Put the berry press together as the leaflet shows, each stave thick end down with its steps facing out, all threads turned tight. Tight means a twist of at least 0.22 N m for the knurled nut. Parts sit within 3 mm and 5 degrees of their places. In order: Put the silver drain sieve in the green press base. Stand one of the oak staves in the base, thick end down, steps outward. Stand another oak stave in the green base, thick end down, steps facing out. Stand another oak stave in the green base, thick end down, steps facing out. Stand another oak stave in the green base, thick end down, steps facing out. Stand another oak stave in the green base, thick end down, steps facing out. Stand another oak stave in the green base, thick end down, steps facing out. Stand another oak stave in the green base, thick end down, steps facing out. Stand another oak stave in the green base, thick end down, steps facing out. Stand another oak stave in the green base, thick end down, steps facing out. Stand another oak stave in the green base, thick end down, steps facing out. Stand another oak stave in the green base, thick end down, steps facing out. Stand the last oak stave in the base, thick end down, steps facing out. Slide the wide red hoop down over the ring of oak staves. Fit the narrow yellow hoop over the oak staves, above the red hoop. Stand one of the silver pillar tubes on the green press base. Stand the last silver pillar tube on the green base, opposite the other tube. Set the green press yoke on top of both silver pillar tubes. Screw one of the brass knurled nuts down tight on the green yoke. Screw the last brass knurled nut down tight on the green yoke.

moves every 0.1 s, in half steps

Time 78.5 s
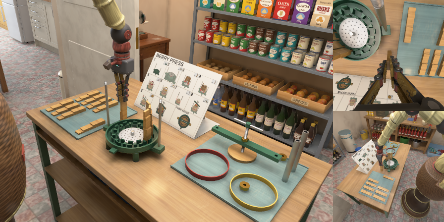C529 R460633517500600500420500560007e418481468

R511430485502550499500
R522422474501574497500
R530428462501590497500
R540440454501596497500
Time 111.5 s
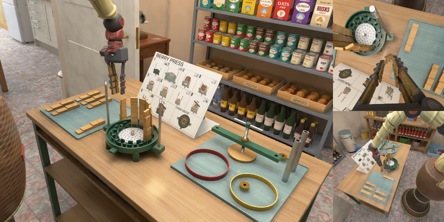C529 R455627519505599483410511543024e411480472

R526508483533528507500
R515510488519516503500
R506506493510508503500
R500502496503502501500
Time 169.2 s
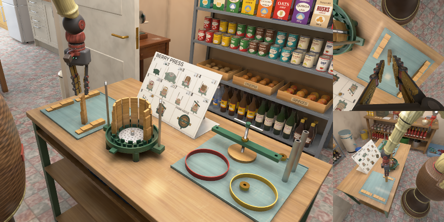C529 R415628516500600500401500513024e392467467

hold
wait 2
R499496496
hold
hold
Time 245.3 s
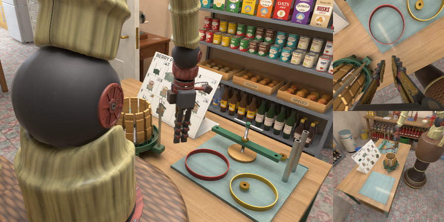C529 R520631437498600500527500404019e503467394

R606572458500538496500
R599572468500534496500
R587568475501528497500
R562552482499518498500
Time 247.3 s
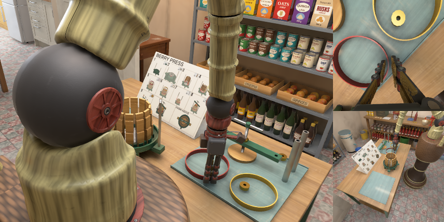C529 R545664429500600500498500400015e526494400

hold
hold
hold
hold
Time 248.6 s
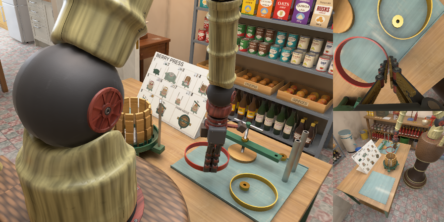C529 R544653430500600500498500400002e522486398

R472422567501504502500
R461412586501510502500
R452408592503514501500
R446408592504516500500
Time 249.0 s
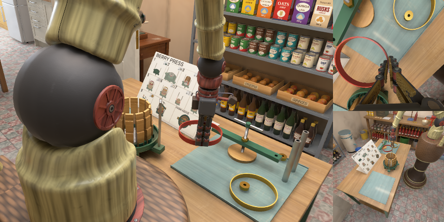C529 R536636447500600499491499400002e511476399

R441408590504518500500
R434410584503520501500
R426414581503520501500
R413420573504520500500
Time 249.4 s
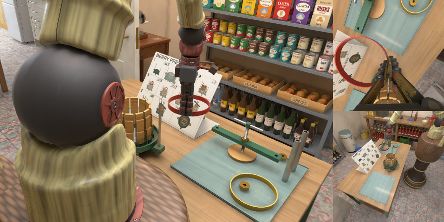C529 R522617467501600500477501403002e498468400

R399428561504520500500
R388438542505520502500
R378452522503518503500
R373472494503518501500
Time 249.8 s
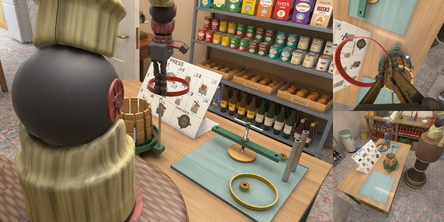C529 R497605477501600502462502407002e484462399

R372492471503518501500
R379512449503518501500
R392524437503514501500
R416532439503510501500
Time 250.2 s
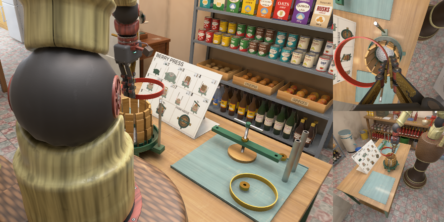C529 R471607468503600503451504413002e471459394

R442532450501506502500
R469528469
R490524487
R500514494
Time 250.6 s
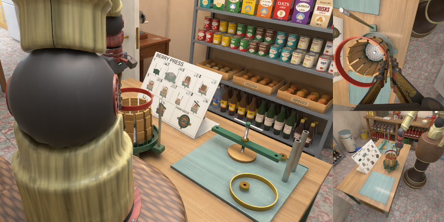C529 R462614461502600503448503415002e467460395

R501504497
hold
R500496496
hold
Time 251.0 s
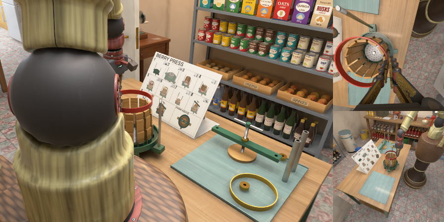C529 R462615461502600503448503414002e467461395

R501496497502500499500
hold
R501500497
R500504496
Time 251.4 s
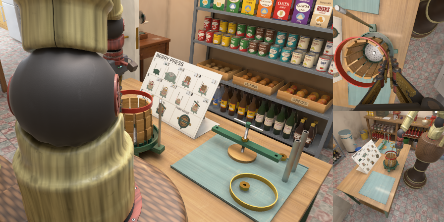C529 R462616461502600503448504414002e467461395

R502506495
R503506497501500502500
R502506495
R500506494
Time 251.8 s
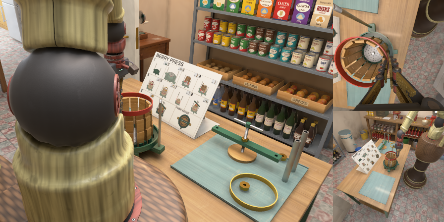C529 R463618461501600503448503414002e467463397

R497506493
R498506494
R500506496
R501506497
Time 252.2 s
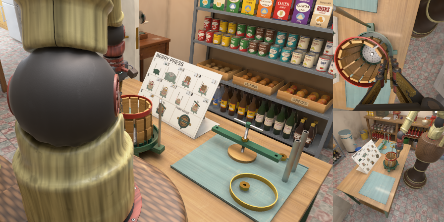C529 R462621460501600503448503414002e467464398

R503506501
R503504503
R505504502
R504504500
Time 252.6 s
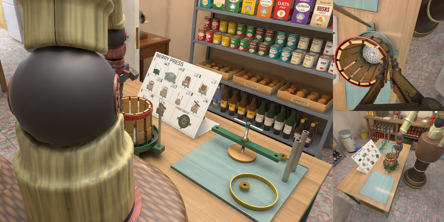C529 R463623461501600503448503414002e467466399

R502504499
R501502497
R501504497
R501504497
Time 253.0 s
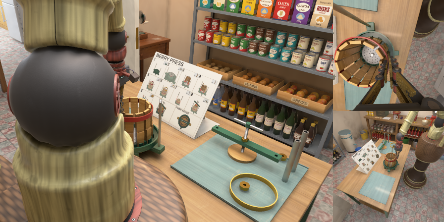C529 R463625461501600503448503414002e467467400

R499504498
hold
hold
R501494497
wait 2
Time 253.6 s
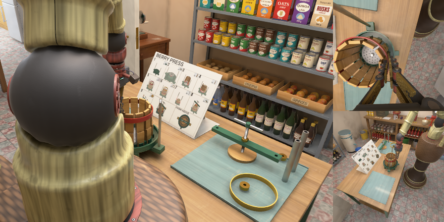C529 R463626461501600503448503414002e467468401

hold
R500496494
R496496491
R495494487
R496496489
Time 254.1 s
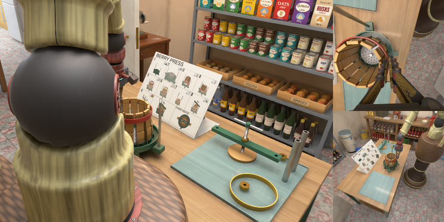C529 R462626460501600503448503415002e467467400

R497502493502500499500
R500506496
R501506497503500497500
R502506499
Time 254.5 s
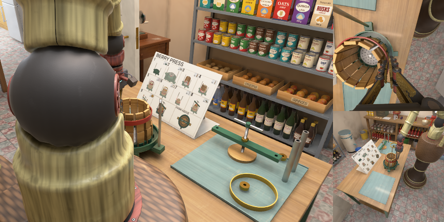C529 R462628460502600504448504415002e466468401

R501506497
R501506497
R501506497504500499500
R501506497
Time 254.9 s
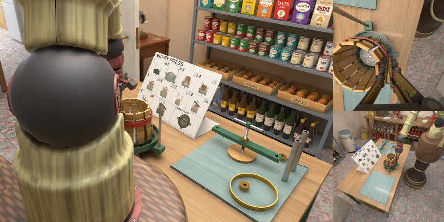C529 R462630460503600505448505415002e466470402

R499506498504500499500
R499506498504500499500
R501506497
R501506497504500499500
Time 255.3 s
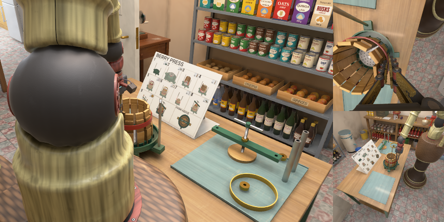C529 R462633460503600506448507415002e465471403

R501506497
R501506497504500499500
R501506497
R499506498
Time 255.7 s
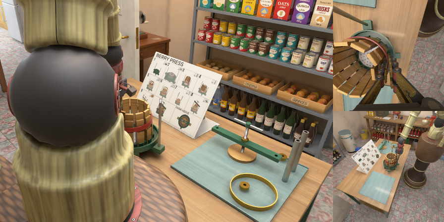C529 R462635460504600507448508415002e465473404

R499506498
R501506497
hold
hold
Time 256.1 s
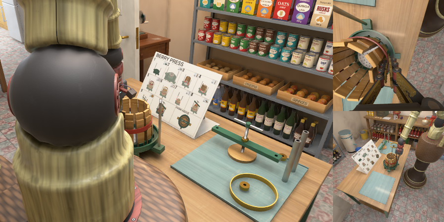C529 R462637460504600507448508415002e465474405

hold
hold
R501496497500500500510
R501496497500500500503
R501494497
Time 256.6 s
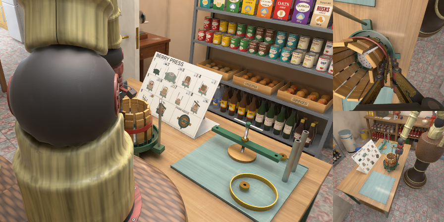C529 R462637460504600507448508415003e465475405

R499486496
R498474494
R500452494
R500432494500500500536
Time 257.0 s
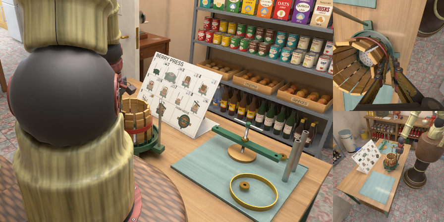C529 R462632460504600508448508415008e465470402

R500424496498500501500
R502430499494500502500
R505452507493500503500
R508476514491500504500
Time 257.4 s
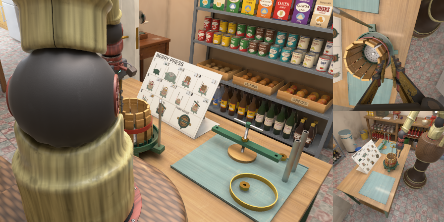C529 R462618460503600505448506415019e466462396

R507490517491500506500
R507494512495500504519
R503494503498500501500
R501496497
